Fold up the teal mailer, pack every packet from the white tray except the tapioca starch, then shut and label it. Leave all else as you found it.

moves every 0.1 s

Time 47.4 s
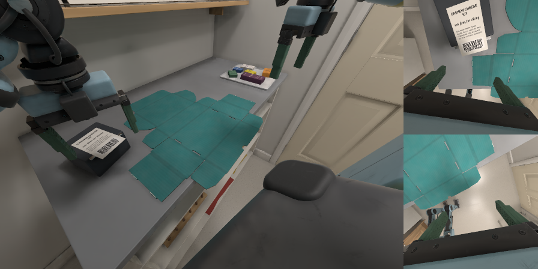C544 R552536351500600500579500561110e612505309 L445554307500600501579500561110e405530249 E462544

hold
B500499500
B500497501
B500494502
B500491503
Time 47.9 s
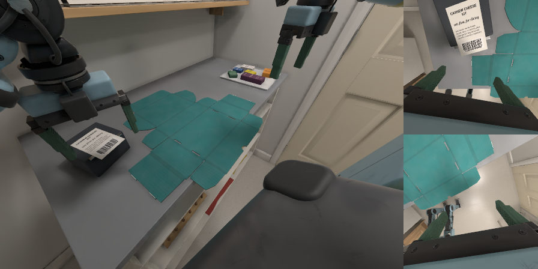C544 R552536351500600500579500561110e612505309 L445554307500600501579500561110e405530249 E462544

B500488504
B499485504
B499483505
B500480506
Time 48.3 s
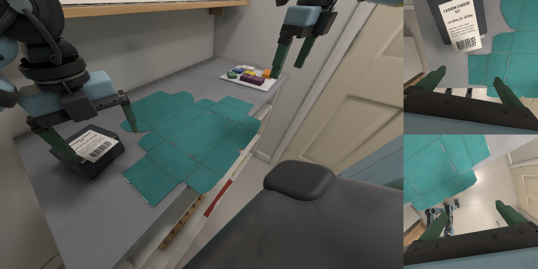C544 R552536351500600500579500561110e612505309 L445554307500600501579500561110e405530249 E462544

B500477507
B500475508
B499473509
B499471509
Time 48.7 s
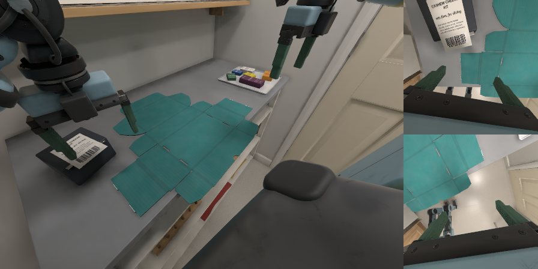C544 R552536351500600500579500561110e612505309 L445554307500600501579500561110e405530249 E462544

B499469509
B500467510
B500465511
B499464511
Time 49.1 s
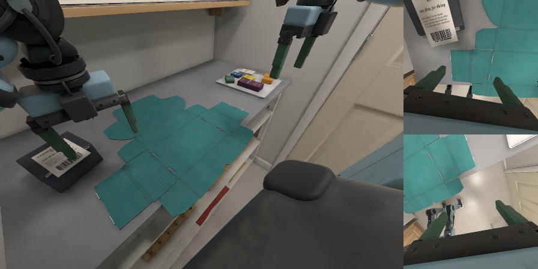C544 R552536351500600500579500561110e612505309 L445554307500600501579500561110e405530249 E462544

B499463511
B499462512
B500461512
B500460512
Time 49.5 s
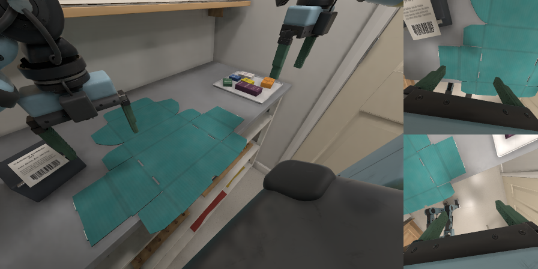C544 R552536351500600500579500561110e612505309 L445554307500600501579500561110e405530249 E462544

B500460512
B499460513
B499461512
B499461512
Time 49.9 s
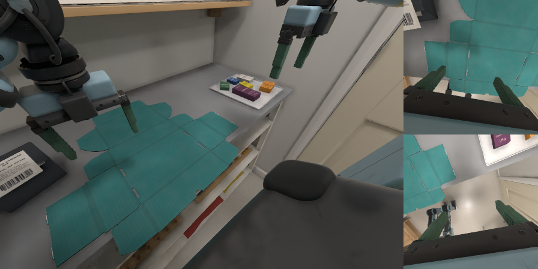C544 R552536351500600500579500561110e612505309 L445554307500600501579500561110e405530249 E462544

B499462512
B500462512
B500463511
B499464511
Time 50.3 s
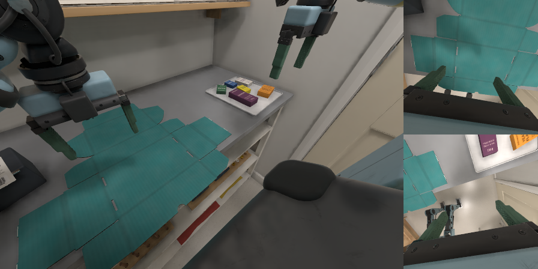C544 R552536351500600500579500561110e612505309 L445554307500600501579500561110e405530249 E462544

B499466511
B499468510
B500469509
B500471509
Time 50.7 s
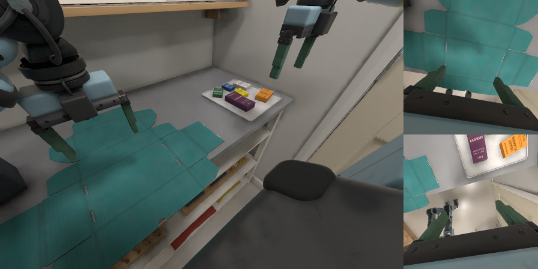C544 R552536352500600500579500561110e612505309 L445554307500600501579500561110e405530249 E462544

B500473508
B499476507
B499478507
B499481506
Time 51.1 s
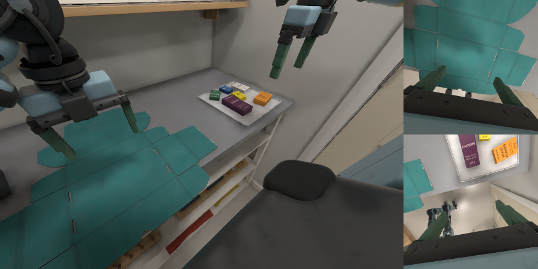C544 R552536351500600500579500561110e612505309 L445554307500600501579500561110e405530249 E462544

B500484505
B500486504
B500489504
B500492503
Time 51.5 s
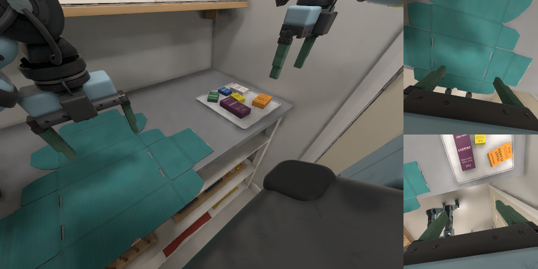C544 R552536351500600500579500561110e612505309 L445554307500600501579500561110e405530249 E462544

B500495502
hold
hold
hold
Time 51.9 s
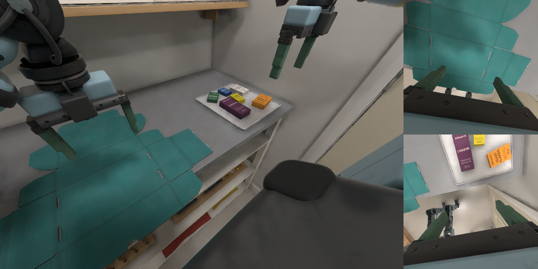C544 R552536351500600500579500561110e612505309 L445554307500600501579500561110e405530249 E462544

R500498500 L500498500
R500494500e500493499 L500494500e501493499
R501487499e501486498 L501487500e501485498
R500481499e501479497 L500480500e502478497
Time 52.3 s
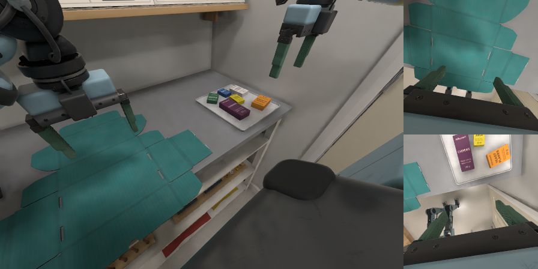C544 R552535352500600500579500561110e612504309 L445554308500600501579500561110e405529249 E462544

R500476500e499474496 L500476499e503475497
R500472500501500500500e499472495 L500473500501500500500e503473497
R500474500e499474496 L500473500e504474497
R500477500e500476497 L500476500e504476498
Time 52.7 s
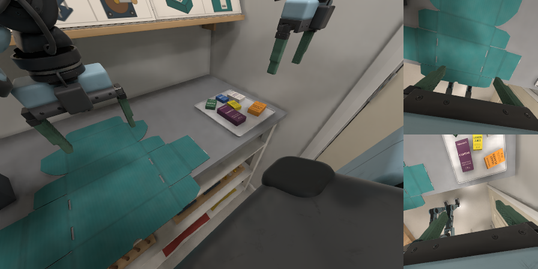C544 R550533354500600501579500561110e610502309 L444552310500600502579499561110e405527250 E462544

R500479500500500501500e500477497 L500479500e503477498
R500479500e500477497 L500479500500500501500e503477497
R500480500e500477497 L500480499e503478497
R500479500e500476497 L501480500e503477497
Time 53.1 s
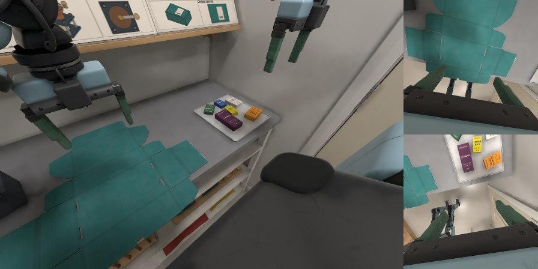C544 R549534356499600501579500561110e608501310 L442551312499600502579500561110e404527251 E462544

R500479499e500476497 L500480500e504477497
R500480500e500476497 L500479500e504477496
R500481500e500476498 L500480500e504477496
R500482500e500475498 L500482500e504477495
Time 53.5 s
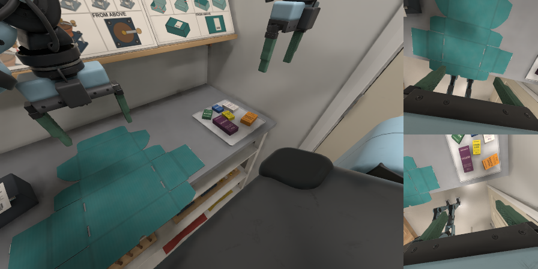C544 R546535359499600501579500561110e605501312 L440553315499600502579500561110e404527252 E462544

R500485501e500475498 L500487501500500499500e504479495
R499492501499500499500e499481500 L499494501e503486496
R499500501 L499501501499500499500
hold
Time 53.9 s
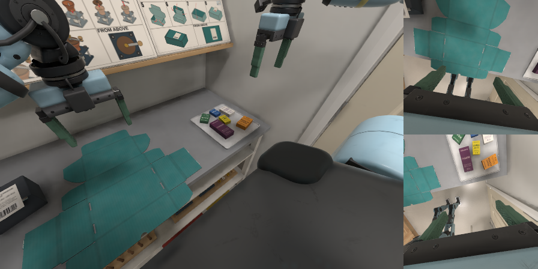C544 R543540363500600500579500561110e602502316 L437558319500600501579499561110e402529254 E462544

hold
hold
hold
hold
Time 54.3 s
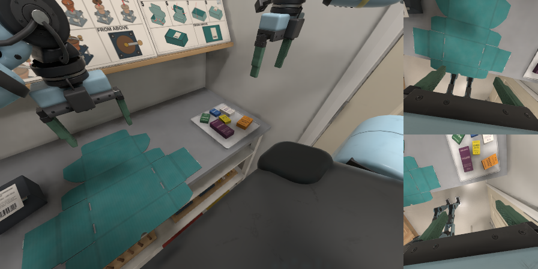C544 R544539363500600500579500561110e602502315 L437558318500600501579499561110e402529254 E462544

L501500500
L503500500500500498500
L507501500500500496500
L510501500500500495500e500499500
